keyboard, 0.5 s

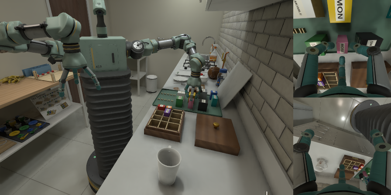R -290 250 603, 0 100 0, 49 0 87, 142, tips 0 -82 146, 71 41 146, -71 41 146. L 316 446 922, 0 100 0, 99 0 15, 45, tips 0 30 147, 26 -16 147, -26 -15 147. Base. Camera 533, 1 44 90, 100 -1 0

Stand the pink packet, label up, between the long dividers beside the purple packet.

R> x1 L> f9 x1
